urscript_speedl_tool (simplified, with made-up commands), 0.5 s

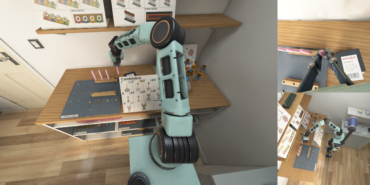R -196 509 694, -21 86 45, 91 0 42, 15. Base. Head -7 53. Camera 715, 0 80 60, 100 0 0

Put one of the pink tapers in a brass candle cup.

speedl(in_tool([-0.011, 0.158, -0.180, -0.13, 0.00, 0.27]), a=5)
rq_move(240)
set_base([0.000, 0.000, 0.000])
set_head([0.00, 0.00])
